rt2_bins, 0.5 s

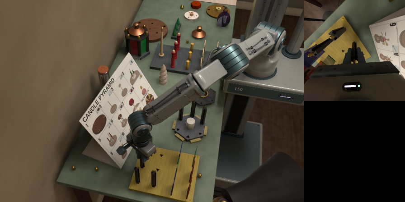R 567 -401 92, 0 0 -100, -50 -87 0, 16. Base. Camera 1154 -212 1145, -63 -16 -76, -24 97 0

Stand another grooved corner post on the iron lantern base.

0 108 146 167 128 128 128 255 128 128 128
